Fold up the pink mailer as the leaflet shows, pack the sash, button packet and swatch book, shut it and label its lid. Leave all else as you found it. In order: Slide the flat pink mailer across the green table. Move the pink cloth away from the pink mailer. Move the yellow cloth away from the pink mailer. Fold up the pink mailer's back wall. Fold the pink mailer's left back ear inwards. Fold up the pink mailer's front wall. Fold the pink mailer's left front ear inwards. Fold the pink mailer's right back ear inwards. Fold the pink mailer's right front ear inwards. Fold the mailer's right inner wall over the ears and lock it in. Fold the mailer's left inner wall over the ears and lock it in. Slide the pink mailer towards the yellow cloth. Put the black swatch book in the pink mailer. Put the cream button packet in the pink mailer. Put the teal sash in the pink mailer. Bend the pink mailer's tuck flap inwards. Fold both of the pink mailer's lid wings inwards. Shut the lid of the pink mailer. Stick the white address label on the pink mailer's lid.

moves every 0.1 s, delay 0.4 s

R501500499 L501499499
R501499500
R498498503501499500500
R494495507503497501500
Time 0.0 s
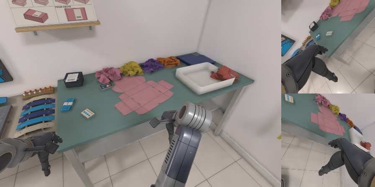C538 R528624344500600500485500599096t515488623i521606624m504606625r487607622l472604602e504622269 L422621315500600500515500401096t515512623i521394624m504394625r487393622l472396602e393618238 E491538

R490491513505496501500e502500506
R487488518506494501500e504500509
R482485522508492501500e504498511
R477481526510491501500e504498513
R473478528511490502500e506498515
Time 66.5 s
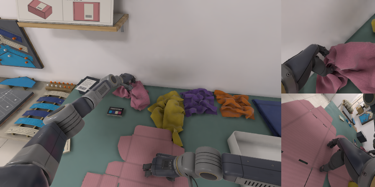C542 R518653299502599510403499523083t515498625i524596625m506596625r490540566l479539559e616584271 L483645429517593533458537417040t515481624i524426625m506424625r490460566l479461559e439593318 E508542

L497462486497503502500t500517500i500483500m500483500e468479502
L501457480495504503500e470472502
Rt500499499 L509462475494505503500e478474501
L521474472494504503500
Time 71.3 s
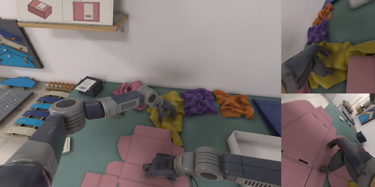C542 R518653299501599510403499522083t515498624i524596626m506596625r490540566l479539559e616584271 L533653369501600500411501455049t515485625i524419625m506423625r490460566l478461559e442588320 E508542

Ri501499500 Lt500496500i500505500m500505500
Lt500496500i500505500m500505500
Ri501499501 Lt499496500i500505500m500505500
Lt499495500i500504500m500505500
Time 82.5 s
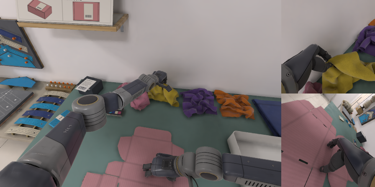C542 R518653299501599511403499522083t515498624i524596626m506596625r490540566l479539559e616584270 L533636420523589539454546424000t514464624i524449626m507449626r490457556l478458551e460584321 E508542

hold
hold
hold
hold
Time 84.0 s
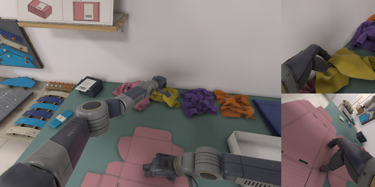C542 R518653298502599510403499522083t515498625i523596625m506596625r490540566l479539559e616584271 L533642419524589540455546424000t514464624i524449626m507448626r490457556l478458551e462589319 E508542

Ri501498501
hold
hold
hold
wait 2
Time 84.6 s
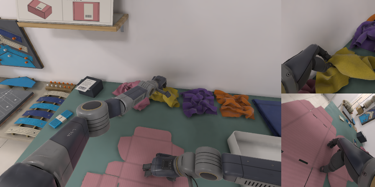C542 R518653298501599510403499522083t515498624i524596625m506596625r490540566l479539559e616584271 L533642419524589540455546424000t514464624i524449626m507449626r490457556l478458551e462589319 E508542

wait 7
Rt501499501
L499499497
R500505500500499497500 L498501494
R500505501500498498500i501498500 L498503490e487500501
R500505502500498498500 L498505488e487503501
R499505502500498498500t499500499 L497504489t507457476i493522489m497521486e488507499
L498502493t504470486i496511495m498511492r500501502l500501501e494505499
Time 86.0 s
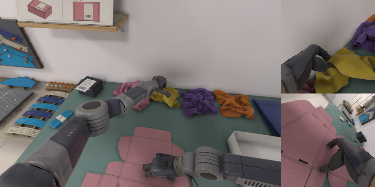C542 R518653299501599510403499522083t515498625i524596626m506596625r490540566l479539559e616584271 L533642419524589540455547424000t514464624i524449626m507448626r490457556l478458551e462589319 E508542

Ri500501500 Lt501497497i499492499m500492498r500501504l501502505e498502498
Rt499502500 Lt501514500i501481500m501481499r500502509l501503506
Rt499502500 Lt501518500i501479499m503478500r500502505l501502507
Rt499503500i500502500 Lt500519501i500482500m502482501r500501503
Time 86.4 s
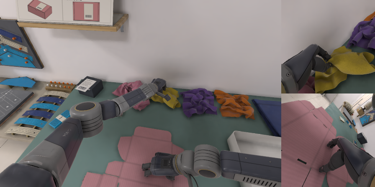C542 R517653299501599511402499519084t516496625i524594625m506596625r490540566l479539559e615583273 L532644415524589540455547424000t514464625i524449626m507449626r490457556l478458551e457590319 E508542

Lt500508501i500493500m500493501r500500502l500500502
Rt499503500i499503500 Lt500502500i500499500m500500501l500500501
R500502501 L498495497500501499500t500503500i500498500m500498500r500500502
R500490501500500497500t499502501 L494480491498505498500t500511500i500489500m500489500r500500502
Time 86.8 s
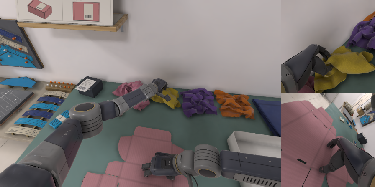C542 R517653299501599511402499519084t516496624i524594625m506596625r490540566l479539559e615582273 L532644415524589540455547424031t515476624i524430625m506429625r490459563l479461558e456591319 E508542

R499476500i499502500 L490467485495509496500t500520500i500480500m500481499e464486506
R497477502499497499500t500491499i500508499m500509500 L482464478493512495500t500525500i500475500m500475500e458497500
R494490507499494500500t501489499i500509499m500511500 L477464474493515495500t500523499i500480500m500478500e458506494
R492497511499493500500m500509500 L469471472493516494500t500514498e458512489
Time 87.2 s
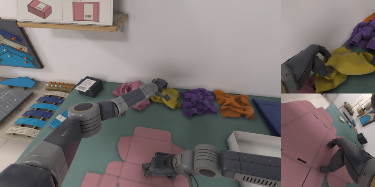C542 R518652300502599510402500519082t515499624i524596625m506596625r490540566l479539559e615582273 L532642414525589539454547424041t515481624i524425625m506425625r490459565l478461559e455591319 E508542

R492499512498492500500 L461482471493516494500i500495499e460517484
R493499513498492500500 L456490472493516494500e466519481
R493499512499492500500 L455493472493515494500
R493500511499492500500 L455495471493515494500
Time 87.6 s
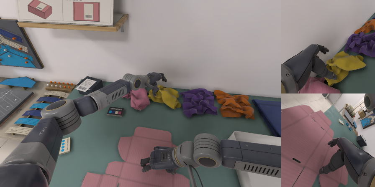C542 R516645302502600509401501513096t515490623i523605624m506605625r490540566l479539559e615575277 L524627405537589525443543430096t515508624i524397625m507397626r490459566l479461559e438588319 E508542

R493500511498492500500 L454496471493515495500
R493499512498492500500 L455498471493515495500
R492499512499491500500 L456501470492515495500e485503489
R492499511499491500500 L459506468492515495500e487503490
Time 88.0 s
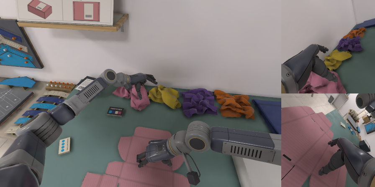C542 R513645307501600507400501501096t515488623i523606624m506606625r490540566l479539559e610574282 L506623392548587507432542440096t515512623i524395624m507394626r490459566l479461559e421596311 E508542

R493499511498492500500 L461511466492515495500e490505490
R494499512498492500500 L464515464492515494500e493506490
R493499512499492500500 L465516464493515495500
R493499511499492500500 L466518463493515495500
